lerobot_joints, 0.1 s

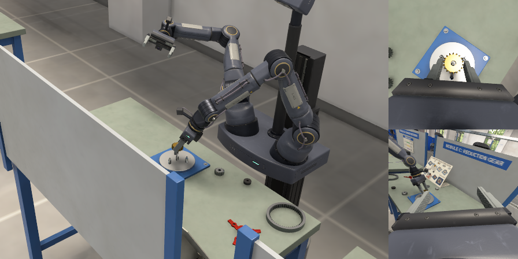R joints -45 -49 -65 90 19 72 80, 315 -473 356, 78 63 -7, 61 -71 35, 110. L joints -51 43 -24 97 29 29 128, 479 -114 99, 26 -45 -86, -86 -50 0, 48. Torso joints 470. Base. Camera 1561 1110 1208, -58 -61 -53, -75 66 5
{"right_j1.pos": -44.8, "right_j2.pos": -48.9, "right_j3.pos": -65.0, "right_j4.pos": 90.2, "right_j5.pos": 19.0, "right_j6.pos": 72.0, "right_j7.pos": 79.7, "right_grip.pos": 100, "left_j1.pos": -50.8, "left_j2.pos": 42.8, "left_j3.pos": -24.3, "left_j4.pos": 96.7, "left_j5.pos": 29.1, "left_j6.pos": 29.0, "left_j7.pos": 128.4, "left_grip.pos": 44, "t1.pos": 470.4, "forward.pos": 0.0, "left.pos": 0.0, "turn_left.pos": 0.0}

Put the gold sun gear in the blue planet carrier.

{"right_j1.pos": -44.8, "right_j2.pos": -48.9, "right_j3.pos": -65.0, "right_j4.pos": 90.2, "right_j5.pos": 19.0, "right_j6.pos": 72.0, "right_j7.pos": 79.7, "right_grip.pos": 100, "left_j1.pos": -48.7, "left_j2.pos": 44.2, "left_j3.pos": -22.3, "left_j4.pos": 97.9, "left_j5.pos": 30.4, "left_j6.pos": 26.0, "left_j7.pos": 126.1, "left_grip.pos": 35, "t1.pos": 470.5, "forward.pos": 0.0, "left.pos": -0.1, "turn_left.pos": 0.0}
